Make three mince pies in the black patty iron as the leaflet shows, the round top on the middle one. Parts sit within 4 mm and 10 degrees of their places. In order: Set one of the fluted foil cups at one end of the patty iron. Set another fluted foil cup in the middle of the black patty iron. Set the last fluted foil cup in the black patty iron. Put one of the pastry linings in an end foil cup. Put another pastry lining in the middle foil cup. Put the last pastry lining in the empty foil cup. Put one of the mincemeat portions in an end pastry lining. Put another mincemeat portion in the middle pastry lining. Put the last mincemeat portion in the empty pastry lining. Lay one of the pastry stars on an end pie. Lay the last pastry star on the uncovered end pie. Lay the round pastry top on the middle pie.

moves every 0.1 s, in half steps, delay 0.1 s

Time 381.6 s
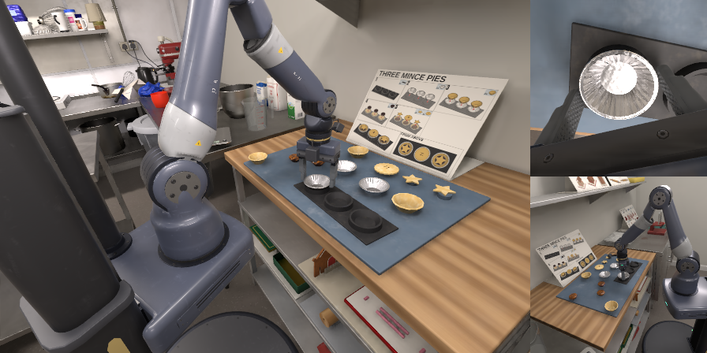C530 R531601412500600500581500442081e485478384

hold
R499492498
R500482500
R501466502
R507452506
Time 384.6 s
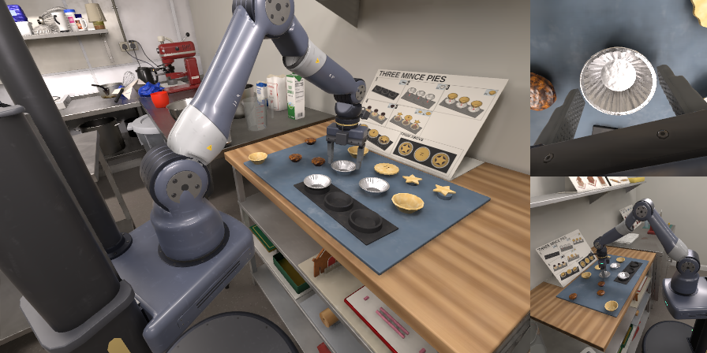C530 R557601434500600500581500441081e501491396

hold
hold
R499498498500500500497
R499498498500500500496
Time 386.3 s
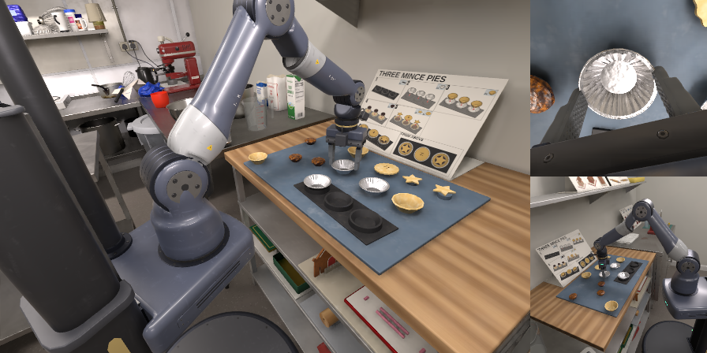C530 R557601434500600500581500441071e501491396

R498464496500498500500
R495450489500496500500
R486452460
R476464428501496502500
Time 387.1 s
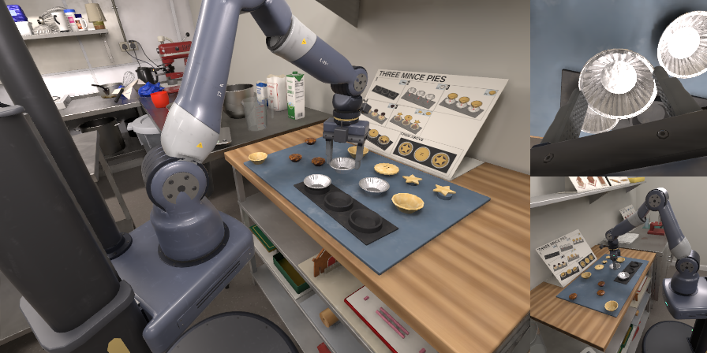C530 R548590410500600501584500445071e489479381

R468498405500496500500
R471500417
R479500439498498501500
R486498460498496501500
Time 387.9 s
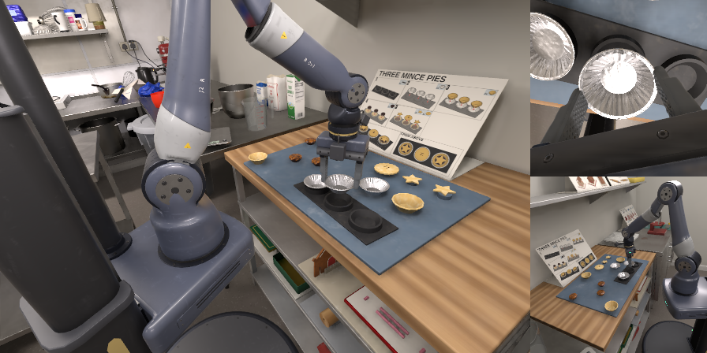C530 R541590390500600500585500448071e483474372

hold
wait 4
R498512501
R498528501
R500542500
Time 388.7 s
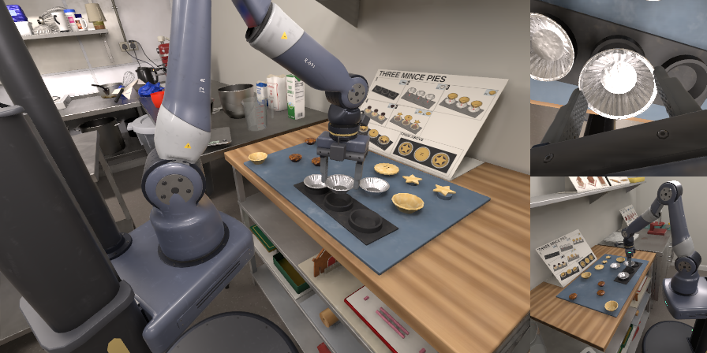C530 R541592390500600500585500448071e484475372

R500546500
R500534500
R500520500
hold
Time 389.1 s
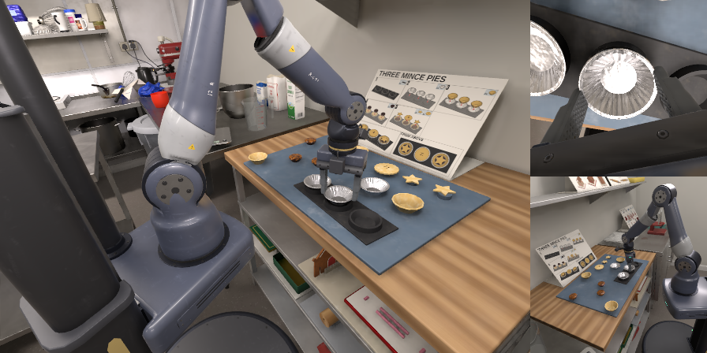C530 R541600390500600500585500448071e489477374

R499502498500500500510
hold
hold
R500500500
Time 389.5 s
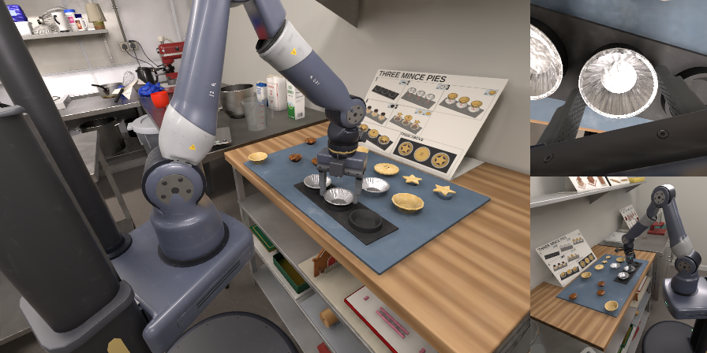C530 R541601390500600500585500448081e490478374

hold
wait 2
R498492501
R498484501
R500468500
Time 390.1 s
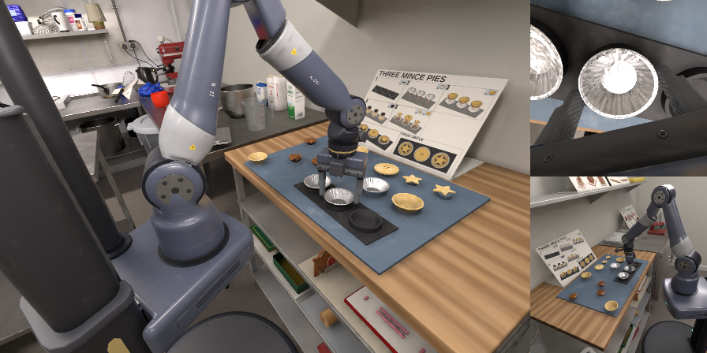C530 R541600390500600500585500448081e489477374

R507456501
R533454514
R559464528
R576480536
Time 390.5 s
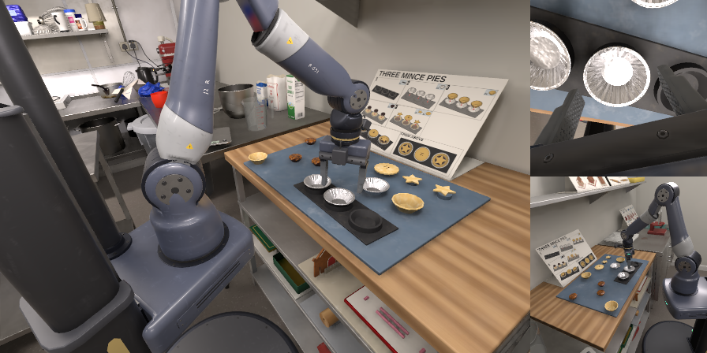C530 R544592391500600500585500448081e486476373

R583494537
R580500536
R570500534
R548500524
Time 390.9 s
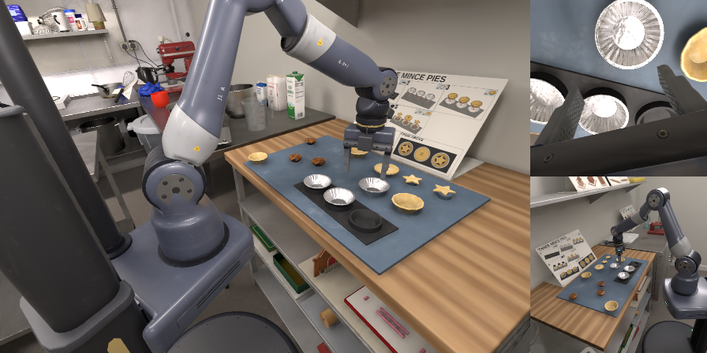C530 R563590400499600500585501448081e499484379

R531500515
R513500505
hold
hold
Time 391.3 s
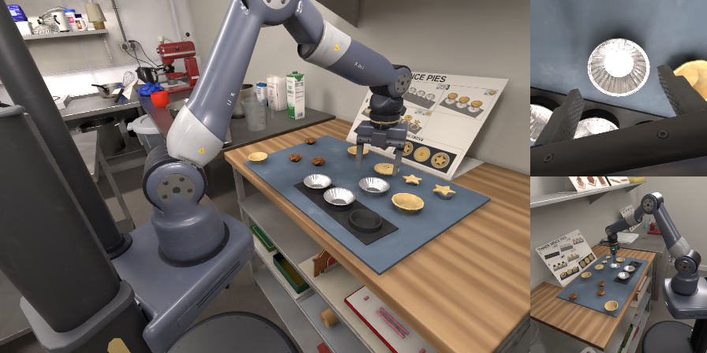C530 R569590403499600500585500448081e502486380

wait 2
R498508501
R497518499
R499534498
R499544498
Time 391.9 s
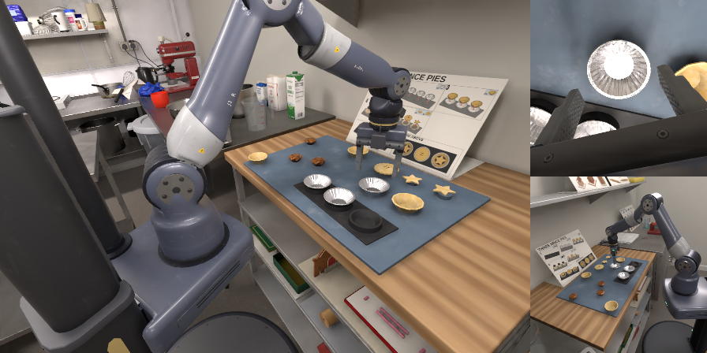C530 R569593403500600500585500448081e504487380

R497542499499502498500
R497532499
R500518500
R499512498
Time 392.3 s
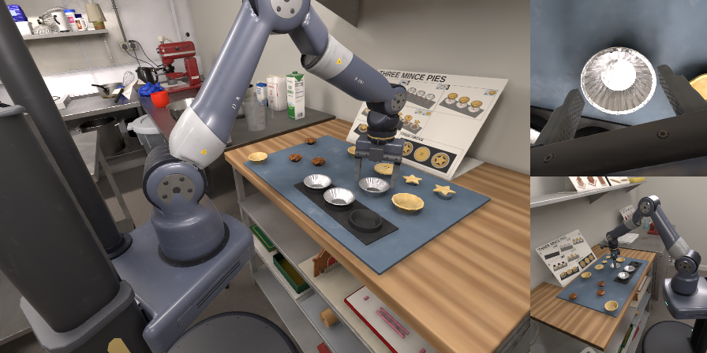C530 R569601403500600500585500447081e506490382

hold
hold
R500498500500500500497
R500498500500500500496
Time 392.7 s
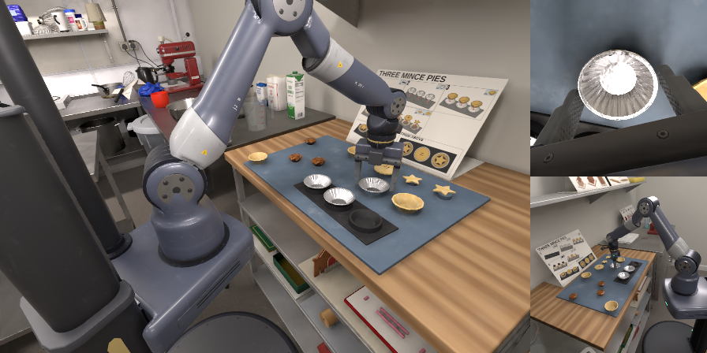C530 R569602403500600500585500447081e507490382

hold
R497498499502500499497
hold
R499500498500500500497
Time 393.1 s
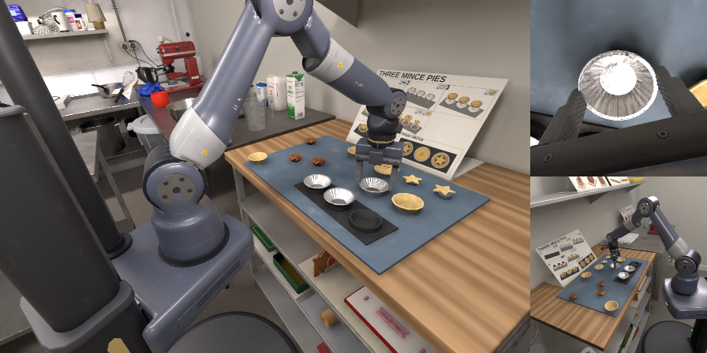C530 R569602403501600500585500447074e507490382

hold
hold
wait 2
R498496501
R498492501
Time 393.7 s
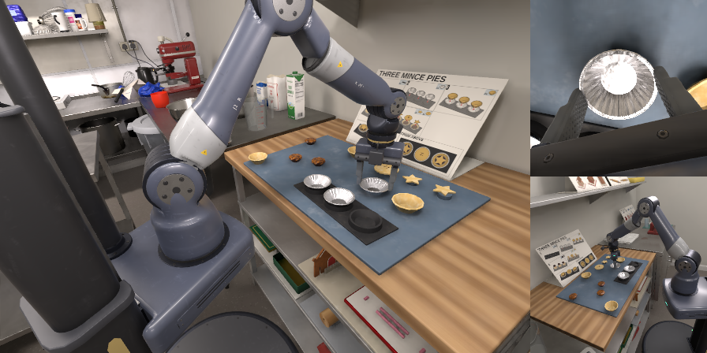C530 R569602403500600500585500447072e507490382

R500486500
R499480498
R498460495
R492446486
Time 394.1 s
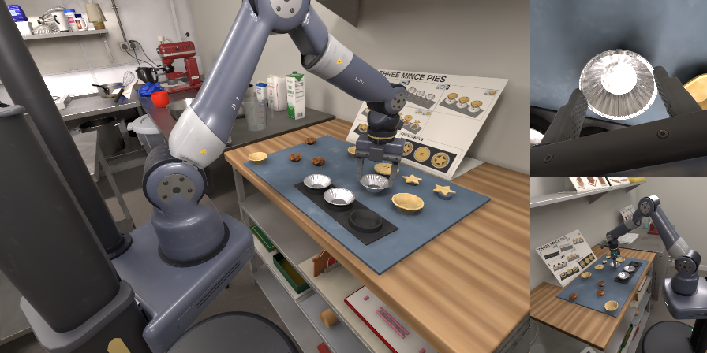C530 R569597402500600500585500447072e505488381

R478452457
R461470425
R452484405
R451494403
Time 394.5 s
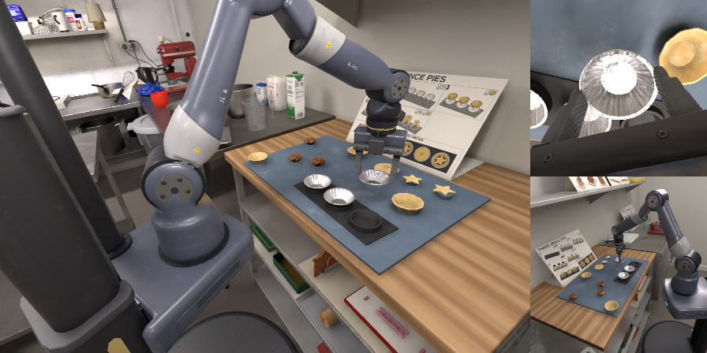C530 R563590391501600500585500447072e498483375

R454500409
R457500416
R469500437
R480500461
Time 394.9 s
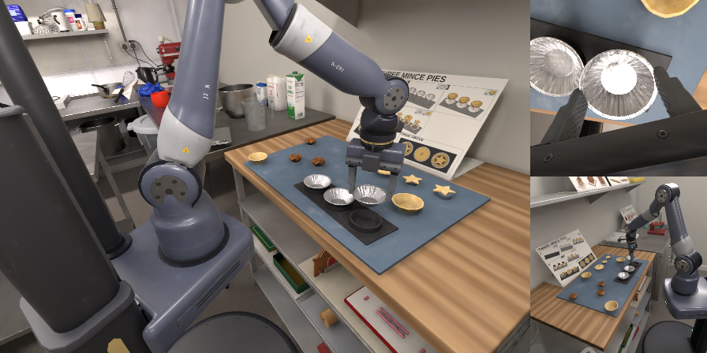C530 R553590371501600500585500447072e489476365

R489500481
hold
R500498500
hold
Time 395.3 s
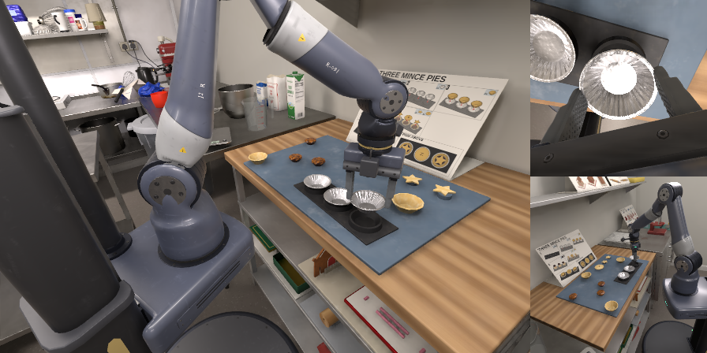C530 R552590369501600500585500447072e488476365

hold
R500500500
R500508500
R497520499
R497534499
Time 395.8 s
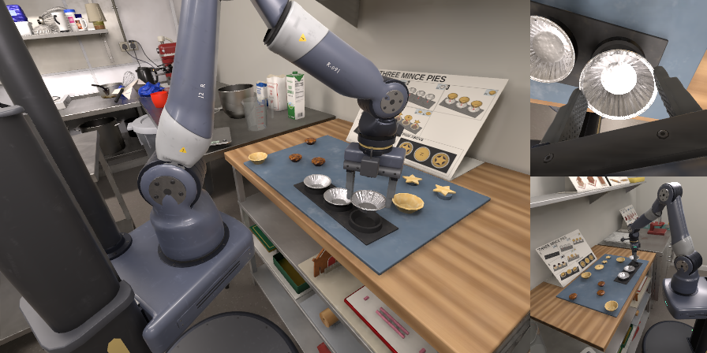C530 R552591369500600500585500447072e490476365

R500544500500498500500
R500542500
R498526501
R497512499
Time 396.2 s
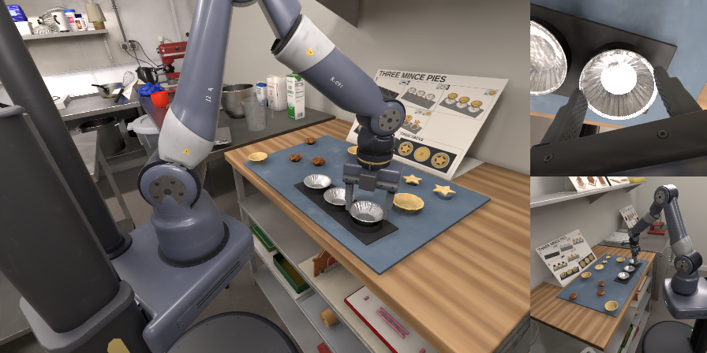C530 R552600369500600500585500448072e495479365

R500506500
R500502500500500500509
hold
hold
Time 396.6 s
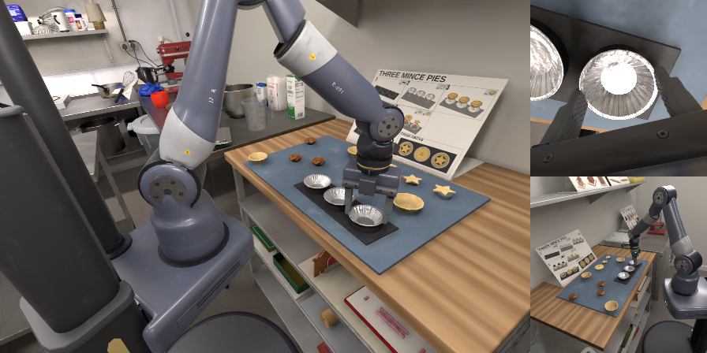C530 R552601369500600500585500448077e496480365

hold
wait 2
R500492500
R500482500
R500466500500502500500
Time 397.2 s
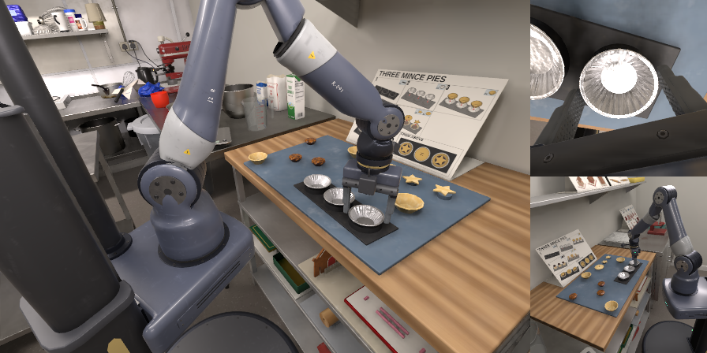C530 R552599369500600500585500448081e494479365

R508452503500504500500
R534454513500504500500
R564468526500504500496
R581484533500506500500
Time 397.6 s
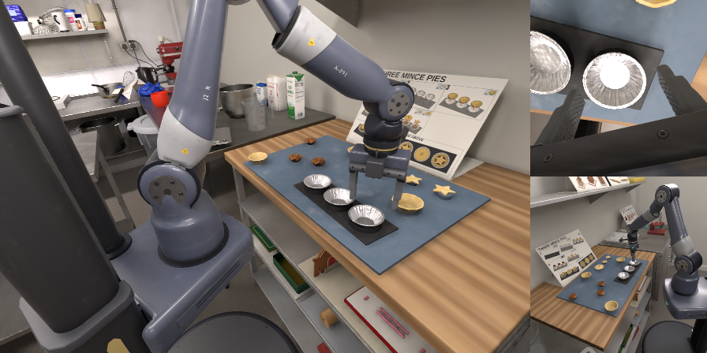C530 R557591371500600500584500446081e492478365

R589494536500506500500
R584500534500506500500
R573502530500506500500
R554500522502506499500
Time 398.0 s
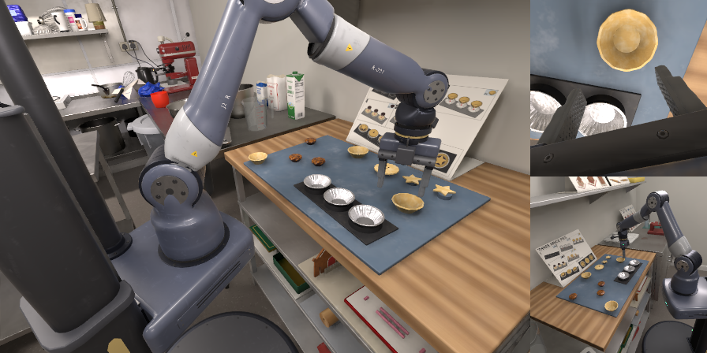C530 R577590379499600500581500442077e506487370

R532498512501506497500
R516498506
hold
R497500499500500500500
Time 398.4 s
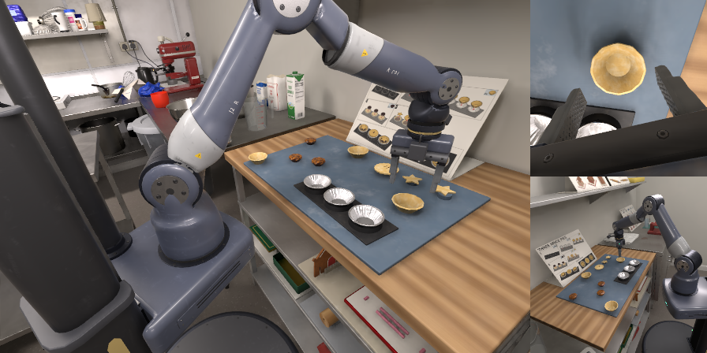C530 R582590381500600500580500440077e509490371

hold
hold
hold
R497508499
R497518499
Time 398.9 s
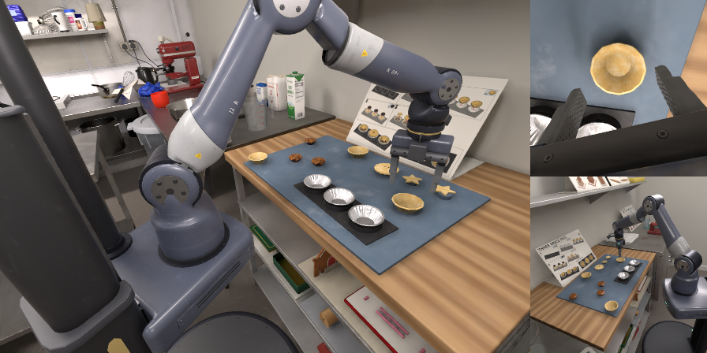C530 R582590380500600500580500440077e509490370

R497532499
R497544499
R499540498
R499532498
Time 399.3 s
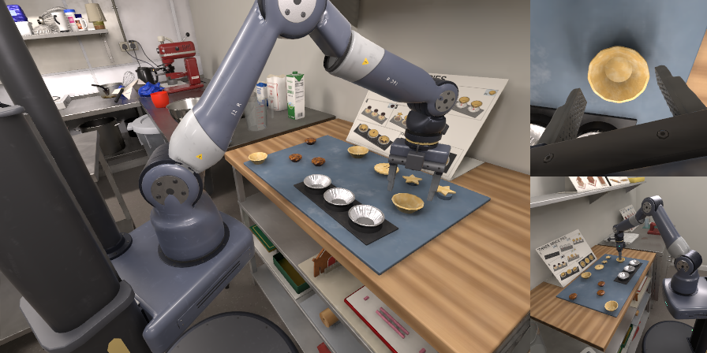C530 R582598380500600500580500440077e512493371

R497520499
R498512501
hold
hold
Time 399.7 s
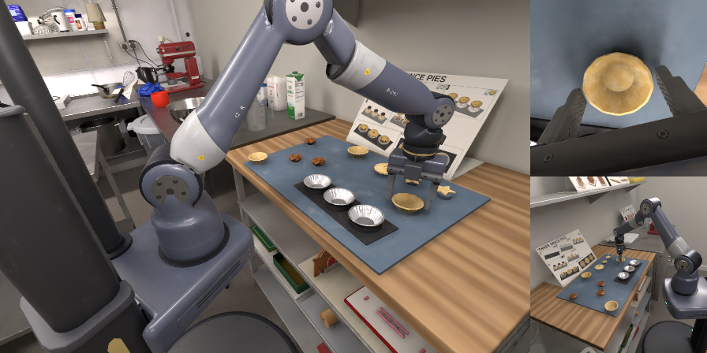C530 R582602380500600500580500440077e514494371

R497498499500500500497
hold
R499498498500500500497
hold
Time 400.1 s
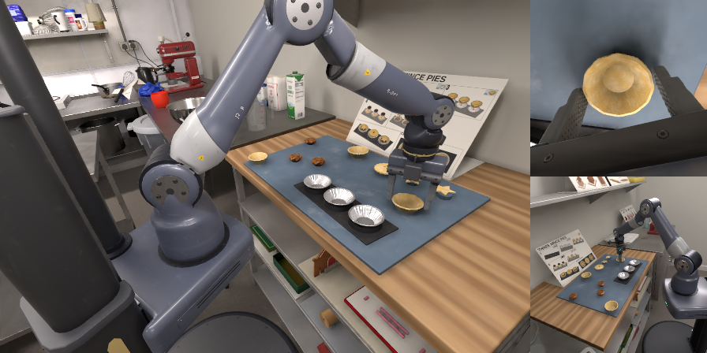C530 R582602380500600500580500440071e514494371

R500498500500500500497
R498500501
hold
hold
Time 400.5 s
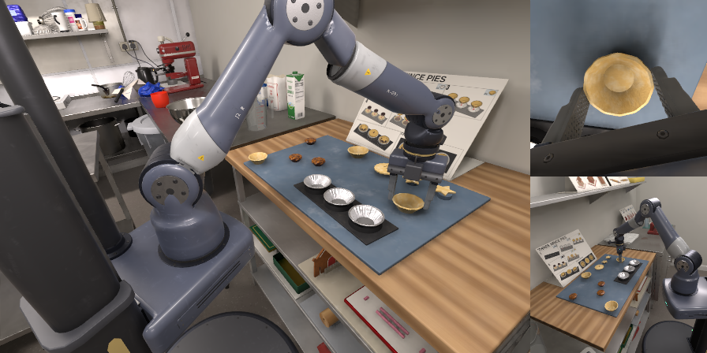C530 R582602380500600500580500440068e514494371

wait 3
R497498499500500500497
R497498499500500500496
R500498500500500500509
R500500500500500500497
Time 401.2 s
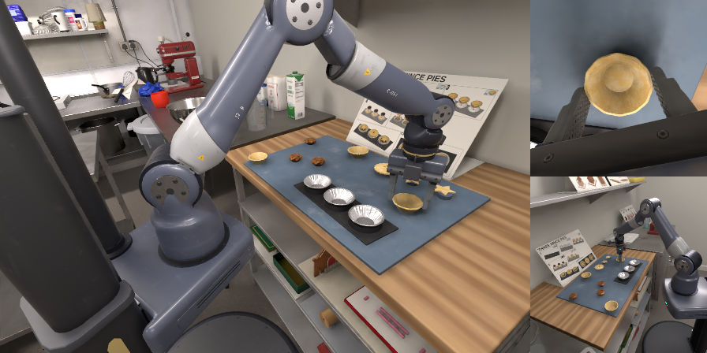C530 R582602380500600500580500440066e514494371

hold
hold
R497500499500500500496
R497500499500500500509
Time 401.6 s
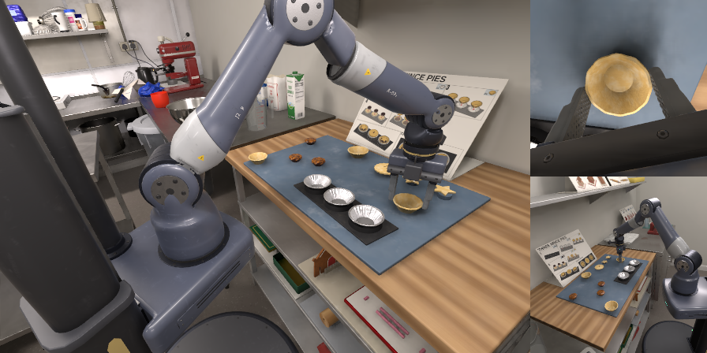C530 R582602380500600500580500440065e514494371

R499500498500500500497
R500498500500500500496
R500498500500500500509
R498498501500500500497
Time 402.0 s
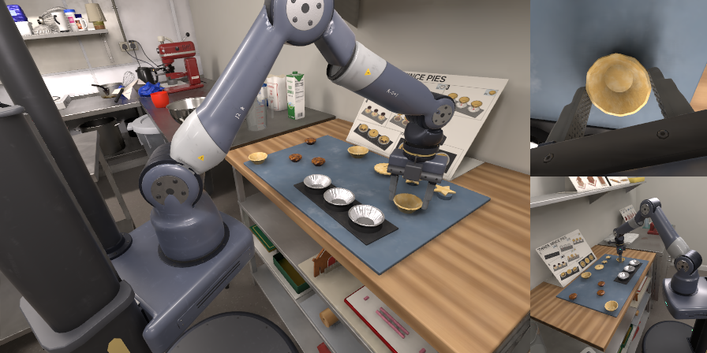C530 R582602380500600500580500440062e514494371

R497496499500500500496
R497490499502500499509
R500486500
R500476500500500500497
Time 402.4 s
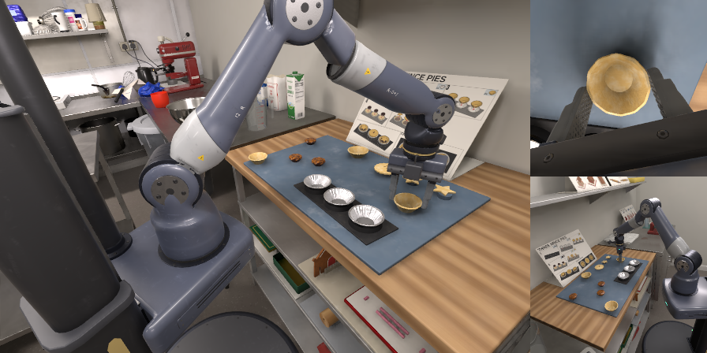C530 R582601380500600500580500440062e513493371

R497462499
R479454492
R451454480
R428466472500500500496
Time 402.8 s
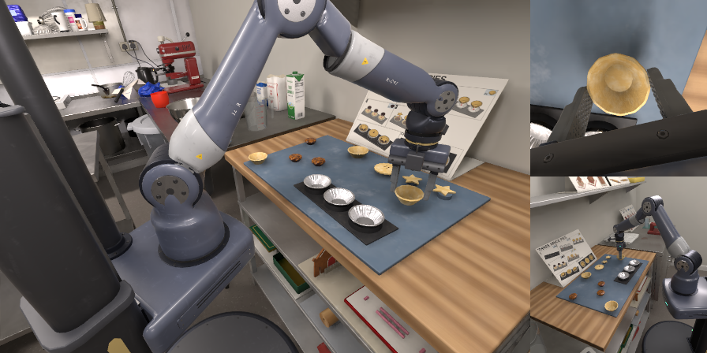C530 R579593379500600500580500440061e507487369

R412484466500500500509
R409496465
R417500468
R434500475
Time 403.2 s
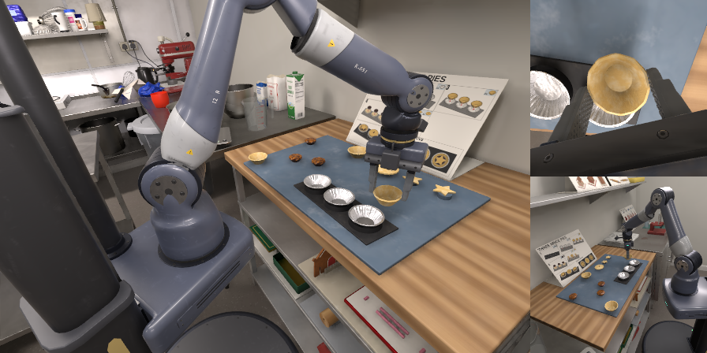C530 R563590373500600500580500440060e496480366

R455498483
R473498490
hold
hold
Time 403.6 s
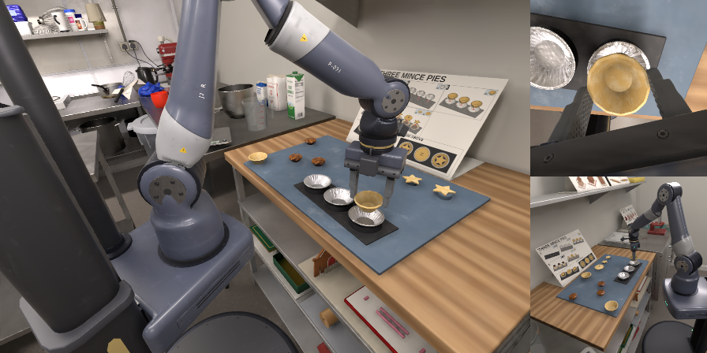C530 R552590369500600500580500440061e488476365

hold
hold
R500512500
R499524498
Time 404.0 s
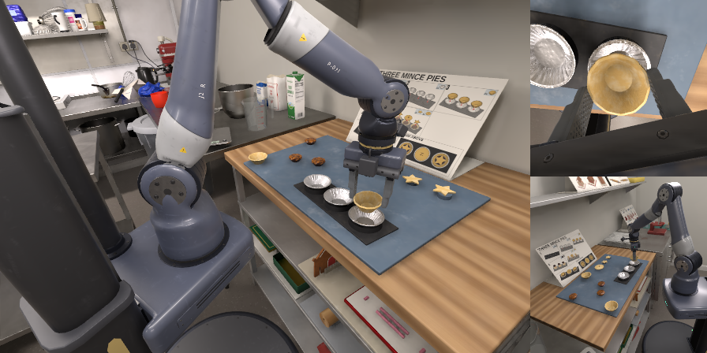C530 R552590369500600500580500440061e488476365

R499534498
R500536500
R500530500
R500516500
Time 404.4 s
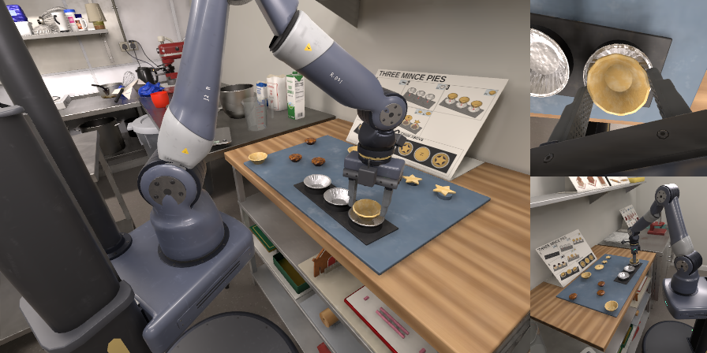C530 R552597369500600500580500440061e494479365

R497508499
R498504501500500500515
R500500500
hold
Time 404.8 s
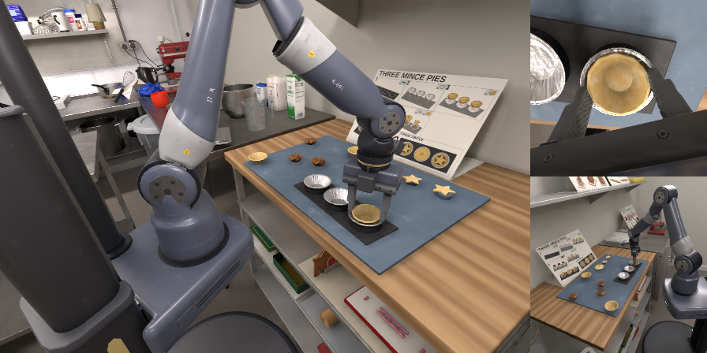C530 R552599369500600500580500440070e495479365

hold
hold
hold
R498492501
R498480501
